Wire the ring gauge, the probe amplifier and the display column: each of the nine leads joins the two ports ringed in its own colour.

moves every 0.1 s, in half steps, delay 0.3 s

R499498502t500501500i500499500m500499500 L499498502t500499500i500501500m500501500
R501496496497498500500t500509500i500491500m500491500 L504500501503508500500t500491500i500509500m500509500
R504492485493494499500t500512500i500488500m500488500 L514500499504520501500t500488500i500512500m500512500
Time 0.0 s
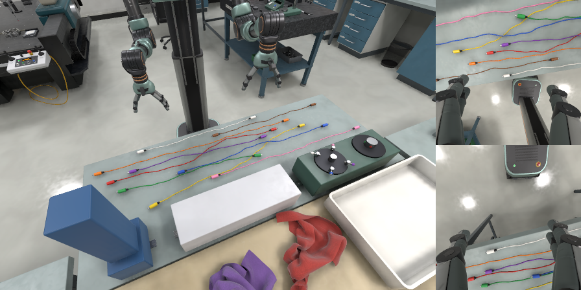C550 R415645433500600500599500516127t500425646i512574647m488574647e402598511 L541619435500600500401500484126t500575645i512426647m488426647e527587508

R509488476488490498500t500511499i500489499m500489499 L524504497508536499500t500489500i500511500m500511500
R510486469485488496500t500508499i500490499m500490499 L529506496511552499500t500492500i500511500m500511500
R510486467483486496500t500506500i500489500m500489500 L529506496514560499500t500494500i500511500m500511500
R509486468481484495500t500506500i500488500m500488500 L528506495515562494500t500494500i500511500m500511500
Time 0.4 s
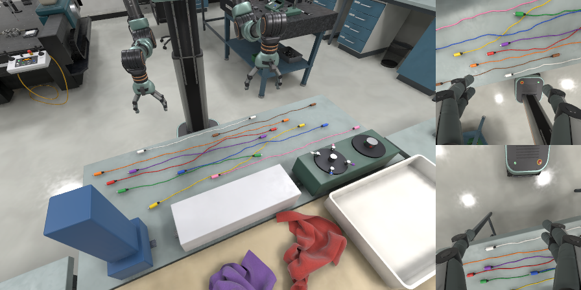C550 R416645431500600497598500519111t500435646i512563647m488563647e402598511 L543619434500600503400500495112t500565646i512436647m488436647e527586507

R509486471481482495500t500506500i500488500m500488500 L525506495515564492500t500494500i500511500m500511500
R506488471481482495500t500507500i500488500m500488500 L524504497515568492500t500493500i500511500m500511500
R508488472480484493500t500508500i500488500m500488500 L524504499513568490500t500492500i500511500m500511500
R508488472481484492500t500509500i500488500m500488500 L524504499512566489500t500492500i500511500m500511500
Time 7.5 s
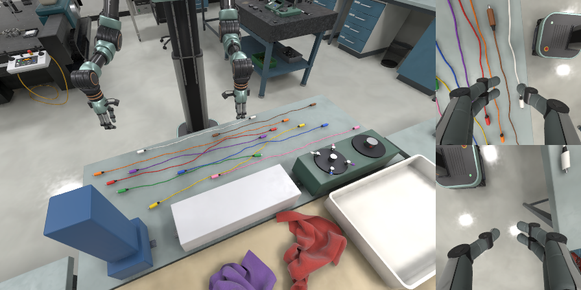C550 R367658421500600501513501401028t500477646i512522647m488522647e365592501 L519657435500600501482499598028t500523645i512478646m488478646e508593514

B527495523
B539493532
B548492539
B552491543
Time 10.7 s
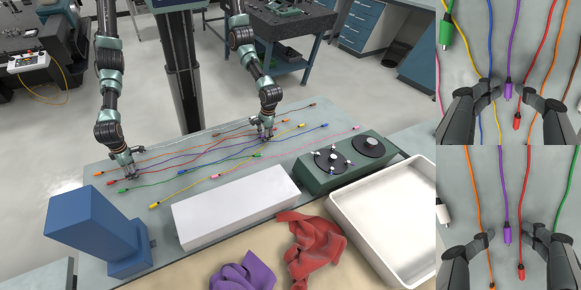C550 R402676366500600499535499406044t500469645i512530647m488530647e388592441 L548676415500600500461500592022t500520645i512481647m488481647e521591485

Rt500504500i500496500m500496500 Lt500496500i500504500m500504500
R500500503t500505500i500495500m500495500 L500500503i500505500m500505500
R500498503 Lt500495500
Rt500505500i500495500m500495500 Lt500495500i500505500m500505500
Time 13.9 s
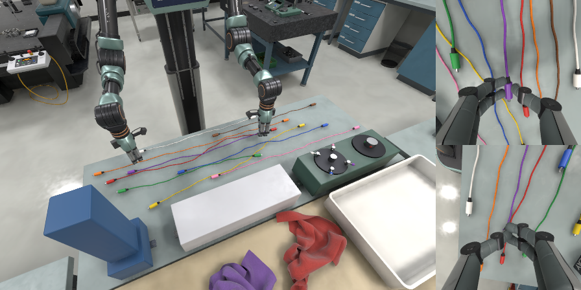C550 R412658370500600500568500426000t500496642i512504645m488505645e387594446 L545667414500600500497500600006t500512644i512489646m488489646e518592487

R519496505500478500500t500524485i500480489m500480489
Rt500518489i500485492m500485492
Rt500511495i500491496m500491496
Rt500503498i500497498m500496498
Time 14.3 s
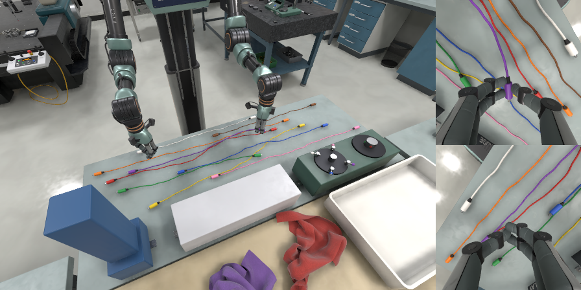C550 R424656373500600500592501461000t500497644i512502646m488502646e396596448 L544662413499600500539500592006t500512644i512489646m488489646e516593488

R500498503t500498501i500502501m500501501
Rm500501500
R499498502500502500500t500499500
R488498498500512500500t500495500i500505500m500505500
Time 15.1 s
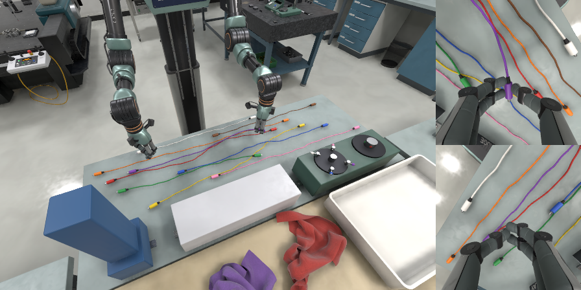C550 R422656373500600500590500456000t500493644i512506646m488506646e395596448 L543662413499600500539500592006t500512644i512489646m488489646e516593488

R458500488499562502500
R457500490499562502500m500501499
R458500488498556499500
R459500489498538499500t500501500
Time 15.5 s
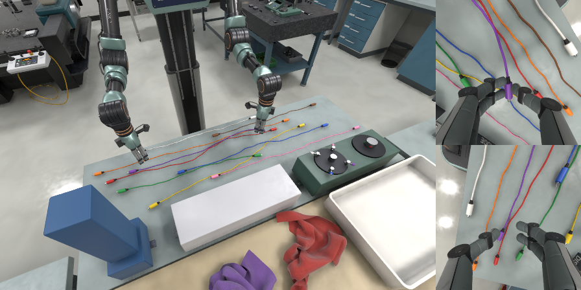C550 R413657370500600501566500425028t500477645i512521647m488522647e390595446 L543662413500600500539500592006t500512644i512489646m488489646e516593488

R464498490500522500500
R480498496500510500500
hold
R500498503
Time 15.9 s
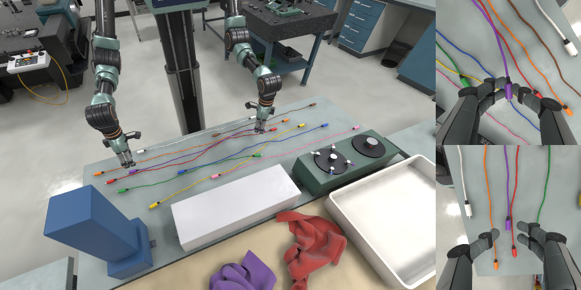C550 R404658367500600500536500407029t500477645i512522647m488522646e383593444 L543662413500600500539500592006t500512644i512489646m488489646e516593488

hold
R500500503
R500514503
R500530503
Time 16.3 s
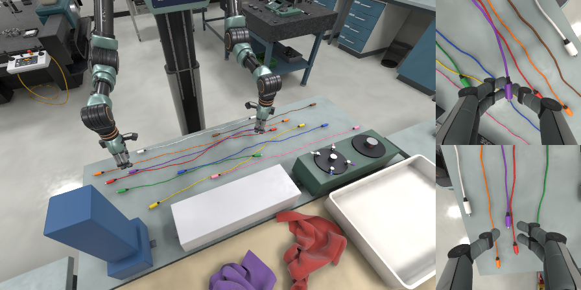C550 R402658366500600500533500406028t500477645i512522647m488522646e382592443 L543662413500600500539500592006t500512644i512489646m488489646e516593488

R500544503
R500552500499500502500
R502554501
R500552503 Lt500483492m500515493
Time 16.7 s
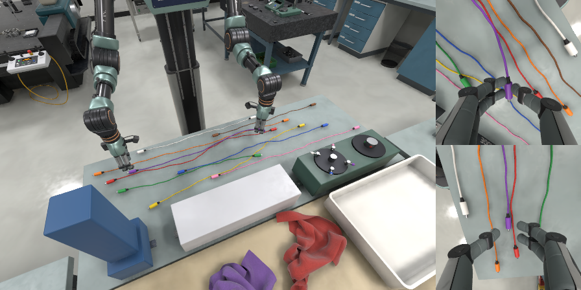C550 R402661366500600500534500406028t500477645i512522647m488522646e383592443 L543662413500600500539500592006t500512644i512489646m488489646e516593488

R500538503
R500522503
R500510503
Ri500501500
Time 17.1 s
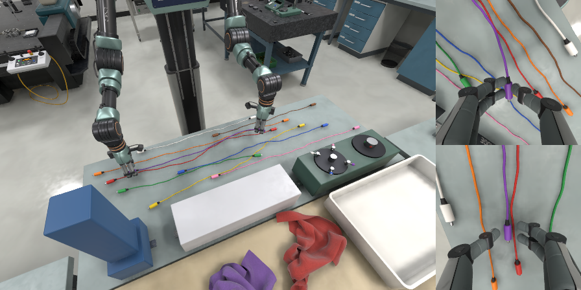C550 R402674366500600500534500406028t500477645i512522647m488522646e387592441 L543662413500600500539500592006t500512644i512489646m488489646e516593488

R499504504
Rt500499500
Rt500503500i500496500m500497500
R499502504t500504500m500496500
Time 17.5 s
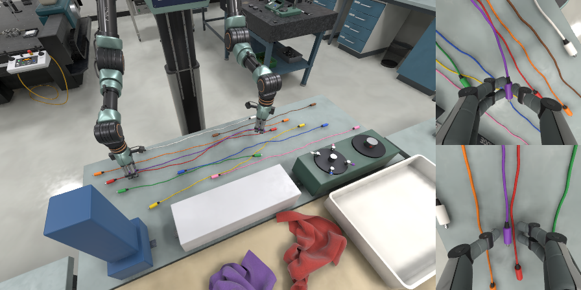C550 R402676366500600499534500406028t500478645i512522646m488522646e388592440 L543662413500600500539500592006t500513645i512489646m488489646e516593488

R499500504i500495500
Rt500504500i500495500m500496500
Rt500504500i500495500m500496500
Rt500504500i500495500
Rt500505500i500495500m500496500
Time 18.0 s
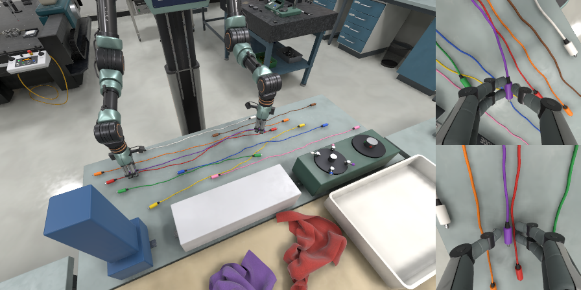C550 R402676366500600500534500406021t500480645i512518646m488519646e388592440 L543662413500600500539500592006t500513645i512489646m488489646e516593488

Rt500505500i500495500m500496500
Rt500505500i500495500
Rt500500499i500495500m500496500
Rt500502499i500498499m500499500
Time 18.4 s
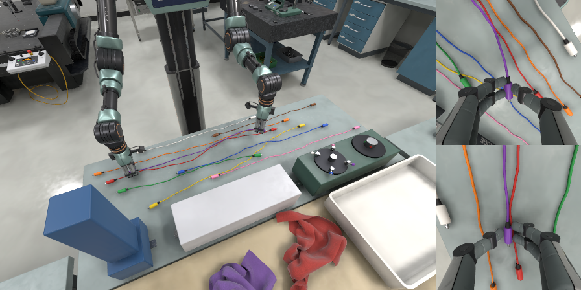C550 R402676366500600500534500406013t500484645i512513647m488514646e388592441 L543662413500600500539500592006t500513645i512489646m488489646e516593488

Rt500513495i500491496m500492497
Rt500524489i500483492m500484493
Rt500530484i500478489m500479490
hold
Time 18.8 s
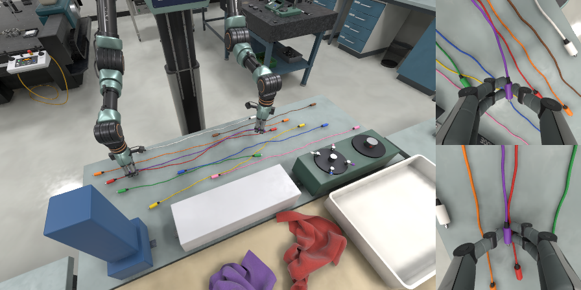C550 R402676366500600500534500406011t500484646i512511647m488512646e388592440 L543663413500600500539500592006t500513645i512489646m488489646e516593488

Ri500478489
R500496503
R509476505 L497494503
R518450507500496500500t500524486i500479490m500481491 L495490506500502500500
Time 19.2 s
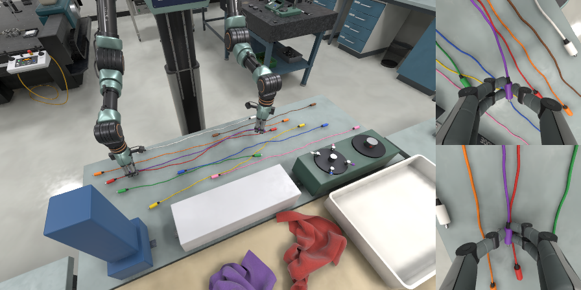C550 R402676366500600499534500406006t500488645i512511646m488511646e388592441 L543662413500600500539500592006t500513645i512489646m488489646e516593488

R525432513502474501500t500511494i500490496m500489495 L492486509500514500500
R532418514500450500500t500509496i500490496m500491496 L492486509500526500500
R549434520500436500500t500492506i500503503m500504503 L492486509500534500500
R562460523503428500500t500494505i500502503m500502503 L494486508500536500500
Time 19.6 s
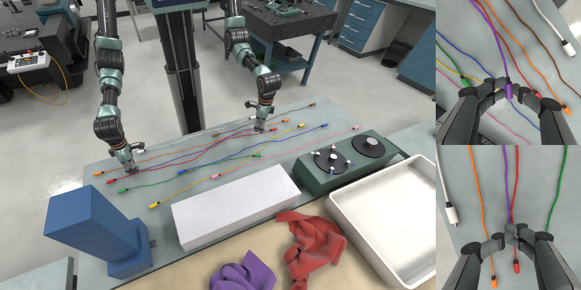C550 R405669367500600500537500407000t500500639i512502643m488503643e387593443 L543661414500600500541500591006t500513645i512489646m488490646e516593488

R569478524503426500500t500497504m500500502 L496488507500538500500
R550490516500448500500t500501500i500498499m500498500 L498492506500528500500
R522496508500478500500t500514493i500488494m500489495
Rt500519489i500483492m500485492
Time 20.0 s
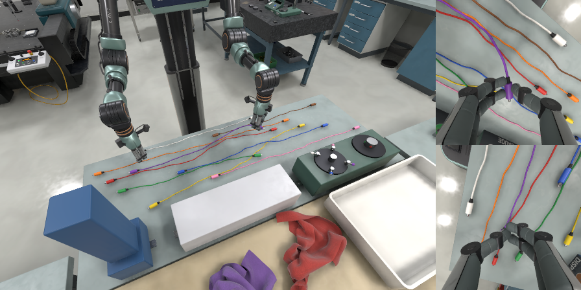C550 R416657371500600500577500436000t500495644i512504646m488506646e390595446 L541658415500600500563500578006t500513645i512489646m488490646e514594490

R496498502500500500500t500511494i500489495m500491495
Rt500504498i500495498m500497499
Rt500498501i500499500m500501501
R502498501i500501500
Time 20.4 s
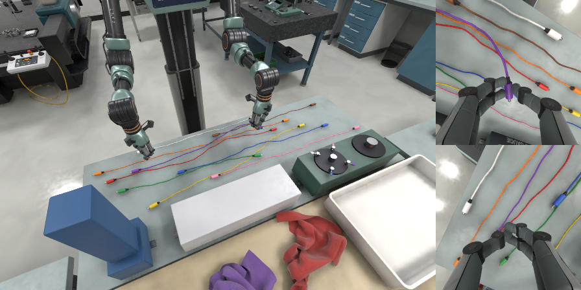C550 R421657372500600500586500450000t500498643i512502645m488503645e394596448 L541658415500600500569500572006t500513645i512489646m488490646e513594490

hold
R499498502500502500500
R487498500500512500500t500496500i500503500m500504500
R475498495500526500500t500488501i500512501m500511501
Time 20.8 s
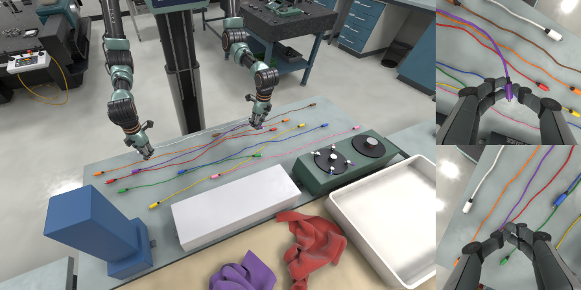C550 R420657372500600500586500450000t500495644i512503646m488504646e394596447 L541658415500600500569500572006t500513645i512489646m488490646e513594490

R467500493500542500500t500482501i500518501m500516501
R461500491498554499500t500485501m500514501
R459500489498562499500t500492500m500509500
R457500490500560500500t500497500
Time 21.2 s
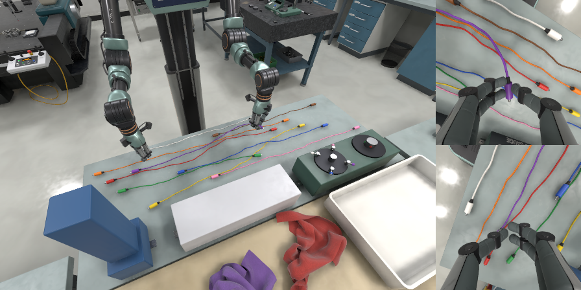C550 R417657371500600501579501438005t500488645i512510646m488511646e392595447 L541658415500600500569500572006t500513645i512489646m488490646e513594490

R461500491500546500500
R465498492500530500500
R478498495500514500500
hold
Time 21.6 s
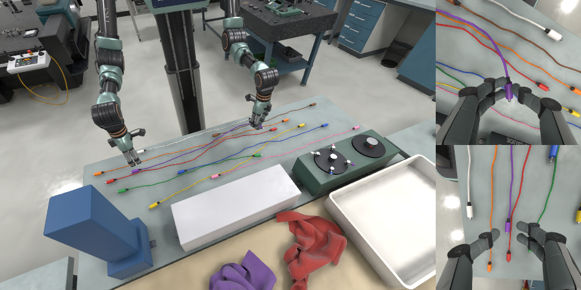C550 R408658368500600500546500411028t500477645i512522647m488522647e386594445 L541658415500600500569500572006t500513645i512489646m488490646e513594490

hold
R500496503499500502500
hold
R500500503
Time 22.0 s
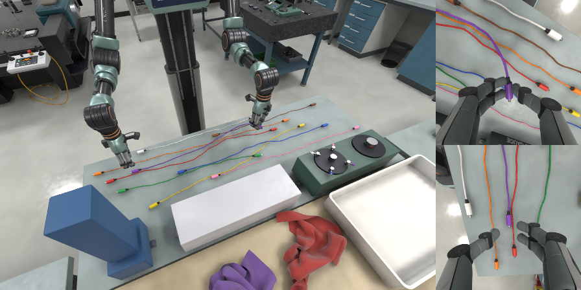C550 R404658367500600500537500407029t500477645i512522647m488522647e383592444 L541658415500600500569500572006t500513645i512489646m488490646e513594490

R503512503
R504528501
R504544501
R504552501
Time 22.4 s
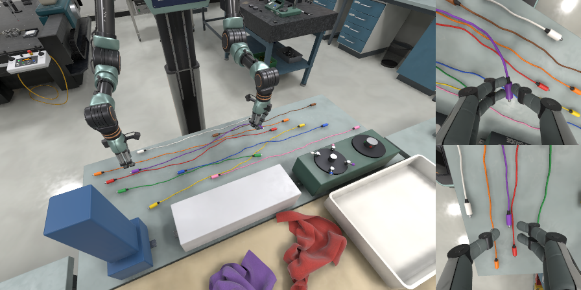C550 R404658367500600500537500407029t500477645i512522647m488522647e383592444 L541658415500600500569500572006t500513645i512489646m488490646e513594490

R503554503
R500550503
R500538503
R500526503
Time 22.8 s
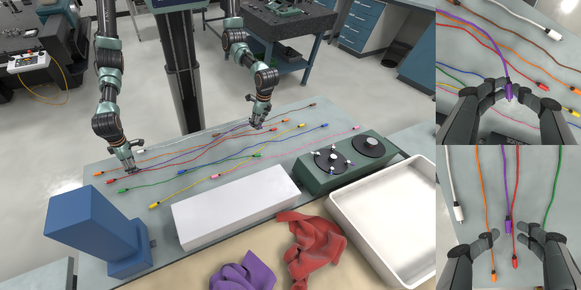C550 R405668367500600500537500407029t500477645i512522647m488522647e387593443 L541658415500600500569500572006t500513645i512489646m488490646e513594490

R500512503
R499504504i500501500
hold
R499504504500500500500
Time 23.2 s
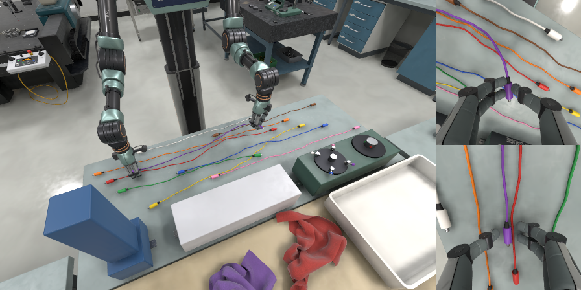C550 R405676366500600500537500407028t500477645i512521646m488521646e390592441 L541658415500600500569500572006t500513645i512489646m488490646e513594490

hold
Rt500502500i500498500m500497500
R500502503t500504500i500496500m500496500
R500500503 Lm500514494
Rt500504500i500496500m500496500
Rt500504500i500496500m500496500
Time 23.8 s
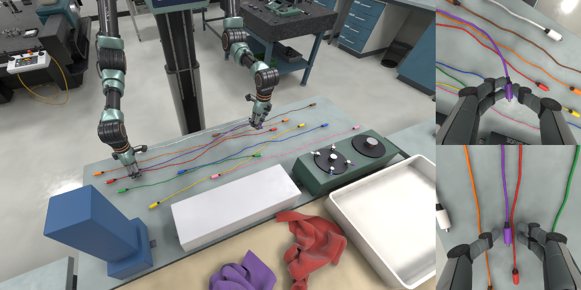C550 R405676367500600500537500407027t500477645i512521646m488521646e390592441 L541658415500600500569500572006t500513645i512489646m488490646e513594490

Rt500504500i500496500m500496500
Rt500504500i500496500m500496500
Rt500504500i500496500m500496500
R499500502t500505500i500496500m500496500
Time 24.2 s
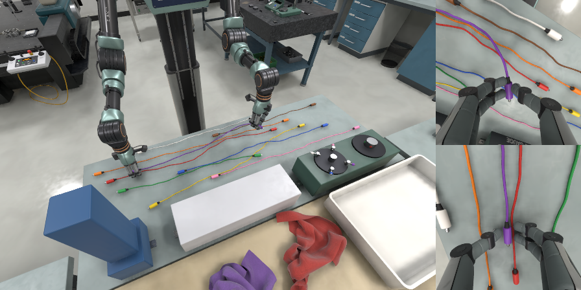C550 R405676367500600500537500407019t500481645i512516646m488516646e390592441 L541658415500600500569500572006t500513645i512489646m488490646e513594490

Ri500496500m500495500
Rt500501500i500495500m500495500
Rt500505498i500497499m500496499
Rt500517493i500488495m500488495
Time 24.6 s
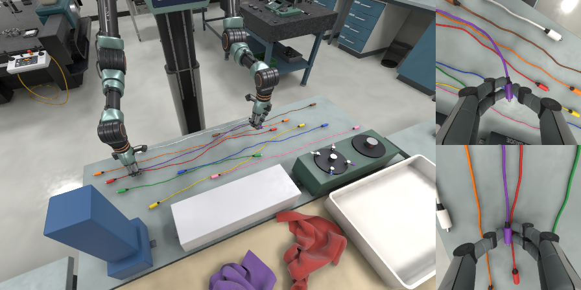C550 R405676367500600500537500407011t500484646i512512647m488512647e390592441 L541658415500600500569500572006t500513645i512489646m488490646e513594490

Rt500527486i500481490m500480490
Rt500530484i500478489m500478489
Rt500528484
R500498503
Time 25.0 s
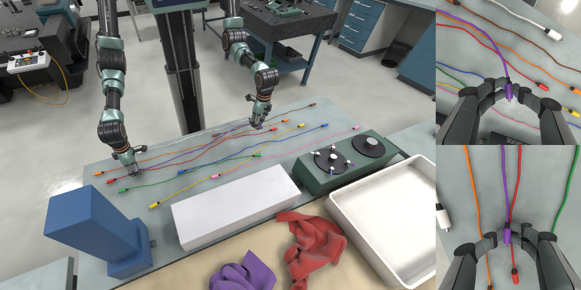C550 R405676366500600500537500407009t500485645i512510647m488510647e390592441 L541658415500600500569500572006t500513645i512489646m488490646e513594490

R508478506 L497496503
R515454510500496500500 L497494503
R522432511500476500500t500523488i500482491m500482491 L498492506500508500500
R528420513500454500500t500520490i500484493m500484493 L496492507500516500500
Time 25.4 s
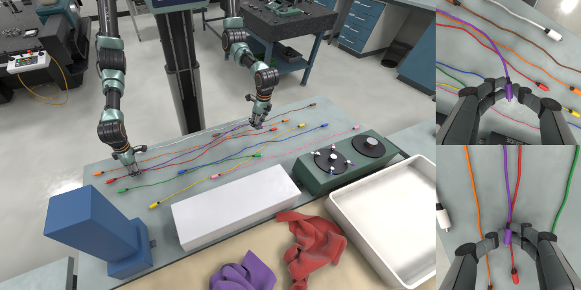C550 R405675367500600500537500407006t500487645i512510646m488510646e390592441 L541658415500600500569500572006t500513645i512489646m488490646e513594490

R541432519500438500500t500523488i500482491m500482491 L496492507500520500500
R554456522500430500500t500526486i500480490m500480490 L498492506500520500500
R563472522500426500500 L497492503500522500500
R563486522502430501500t500523488i500482491m500482491 L497494503500522500500
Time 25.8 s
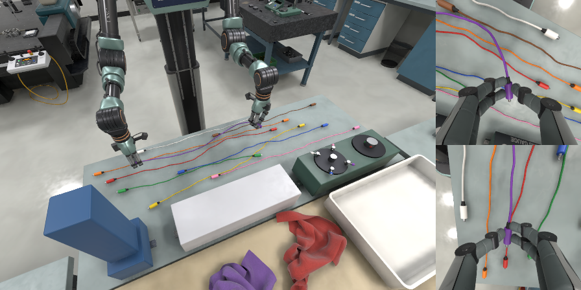C550 R410661369500600499558499418006t500487645i512510646m488510646e388594445 L540657416500600500574500567006t500513645i512489646m488490646e513595491

R566492521502428501500t500519491i500485493m500485493 L496494505500522500500
R564492523500428500500 L495494506500522500500
R564490523500428500500 L495492506500522500500
R563492524500428500500 L498492506500520500500
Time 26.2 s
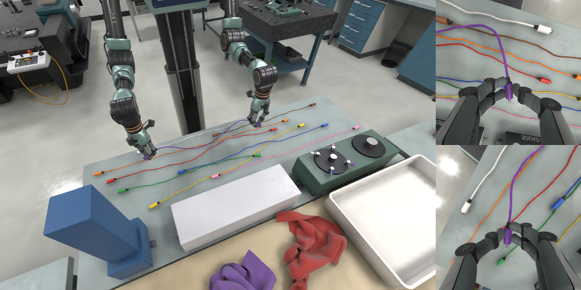C550 R423657373500600500591500459006t500487645i512510646m488510646e395596448 L539656416500600500584500554006t500513645i512490646m488490646e512595491

R569492524500430500500 L498492506498520499500
R567492523500438500500 L498494506498520499500
R561492520500448500500 L496494505500516500500
R548492517500462500500 L497494503500512500500
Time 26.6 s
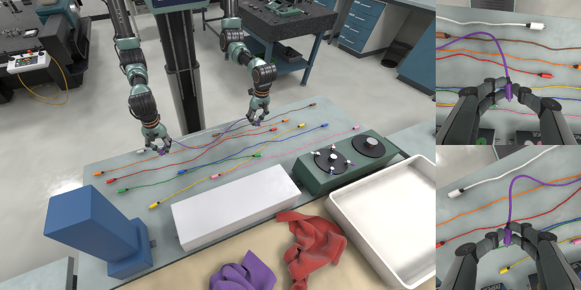C550 R437655378500600500599500512006t500487645i512510646m488510646e406597452 L538654417500600500592500540006t500513645i512490646m488490646e511595492

R527496512500480500500
hold
hold
R499498502
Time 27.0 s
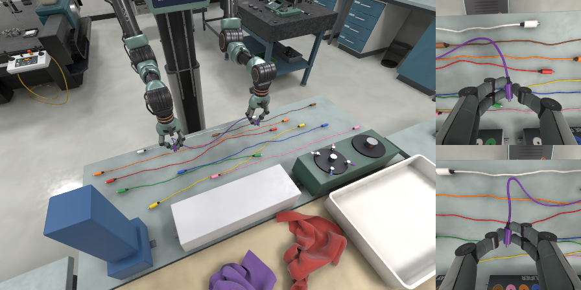C550 R450654382500600500590500545006t500487645i512510646m488510646e416597455 L538653418500600500596500529006t500513645i512490646m488490646e510596493

hold
hold
B502502500
B508508500
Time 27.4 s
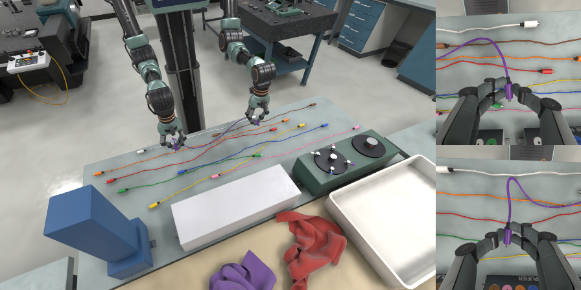C550 R450654382500600500589500546006t500487645i512510646m488510646e417597455 L538653418500600500596500529006t500513645i512490646m488490646e510596493

B517517500
B526527501
L511502499500500503500 B534535501
B540541501
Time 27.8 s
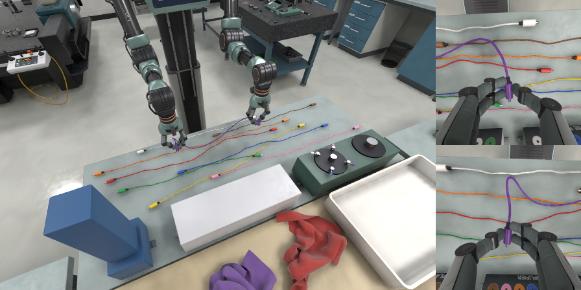C550 R452654381500600500589500545006t500487645i512510646m488510646e419597454 L539653417501600500596499529006t500513645i512490646m488490646e511596492

B543545501
B544546501
B542544501
L493496505 B540541501
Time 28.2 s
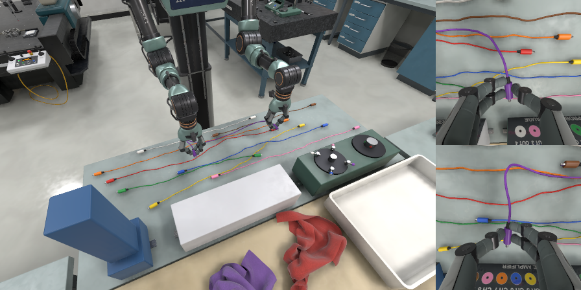C550 R473654373500600500589500546006t500487645i512510646m488510646e437596447 L561653409500600500595500530006t500513645i512490646m488490646e530596485

B535536501
Li500515493m500513494 B527528501
B519520501
B510510500
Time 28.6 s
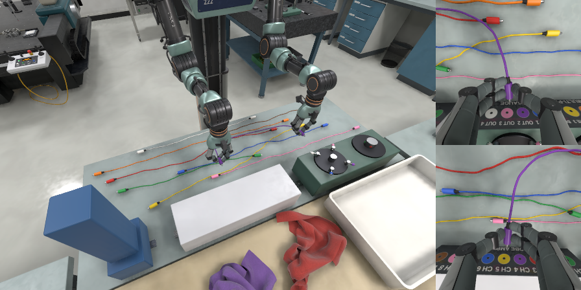C550 R496654365500600500589500546006t500487645i512510646m488510646e463597438 L584653401500600500595500530006t500513645i512490646m488490646e555596476

hold
hold
hold
hold
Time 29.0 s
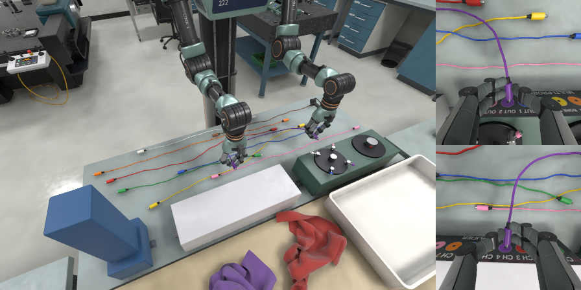C550 R509654360499600500589501546006t500487645i512510646m488510646e475597433 L597654396499600500595501530006t500513645i512490646m488490646e567596471

hold
hold
hold
hold
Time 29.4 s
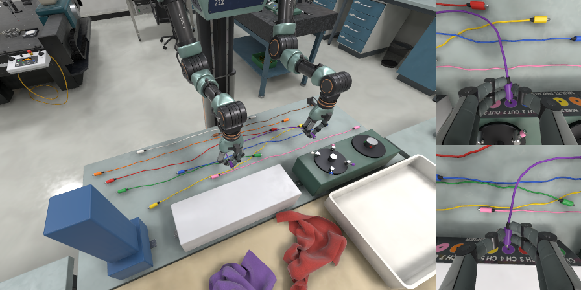C550 R507654360500600500589500546006t500487645i512510646m488510646e474597433 L594653397500600500595500530006t500513645i512490646m488490646e567596471

hold
hold
hold
R501500498 L501502498
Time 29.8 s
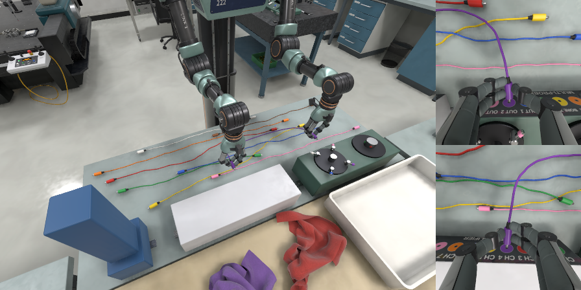C550 R508654360500600500589500546006t500487645i512510646m488510646e474597433 L595653396500600500595500530006t500513645i512490646m488490646e567596471

R505510488 L506512490
R508522478500498500500 L508524481500502500500
R509534476500496500500 L509538476498504499500
R508542478498496499500 L508544478498504499500
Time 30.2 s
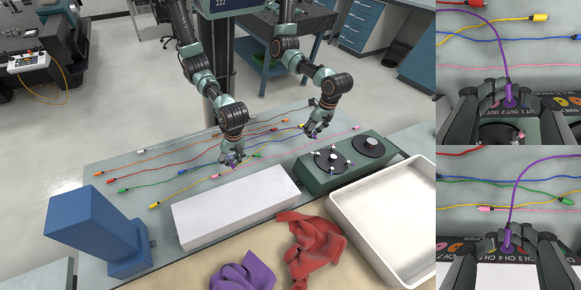C550 R508654360500600500589500546006t500487645i512510646m488510646e475596433 L595654396500600500595500530006t500513645i512490646m488490646e567596471

R506538484 L506540487t500481491i500516493m500514494
R501526493t500522489i500483492m500483492 L504526493t500478489i500518491m500516493
R500512500t500521489 L501510498t500479489
R500502503500498500500t500520490i500485493m500485493 Lt500483491i500515493m500513494
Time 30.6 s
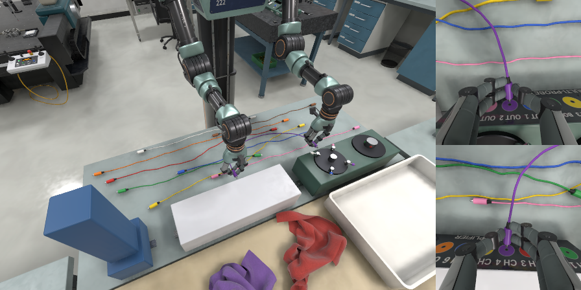C550 R510663354500600500588500548006t500487645i512510646m488510646e476594427 L598663391500600500596500528006t500513645i512490646m488490646e571593466

L499498504500502500500
R499496502
hold
hold
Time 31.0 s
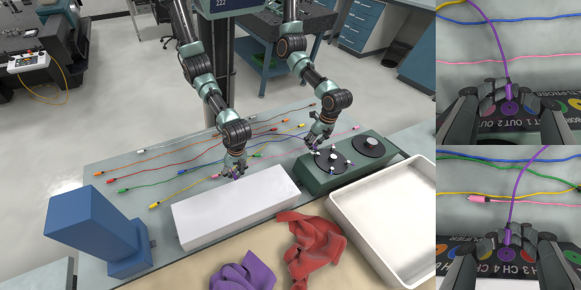C550 R510665354500600500587500549006t500487645i512510646m488510646e476593425 L598665390500600500596500528006t500512645i512490646m488490646e572592464

hold
R501498496 L501496496498500499500
R504498493 L503496490498498499500
R505496488 L503496487
R503498490 L503496490
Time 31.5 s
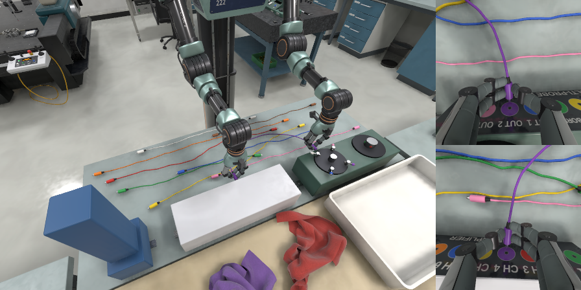C550 R510665354500600500587500549006t500487645i512510646m488510646e476593425 L598665390500600500596500527006t500512644i512490646m488490646e572592464

R502498491 L504498493
R504498493 L504498493
R504496493 L502496491
R506494490t500521489i500484492m500484492 L505496488
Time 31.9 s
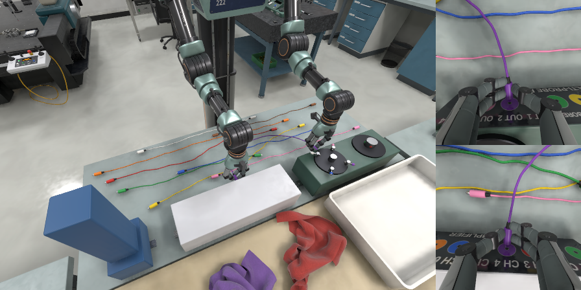C550 R511665351500600500587500549006t500487645i512510646m488510646e477591422 L599665387501600500596500528006t500512644i512490646m488490646e573590462

R507496485t500523488i500482491m500482491 L506496487t500480490i500517492m500515494
R508496481t500526486i500479490m500480490 L507494482t500477488i500519491m500517493
R508494478t500527485i500478489m500479489 L510496479497500500500t500475486i500521490m500519491
R509494474 L509496476
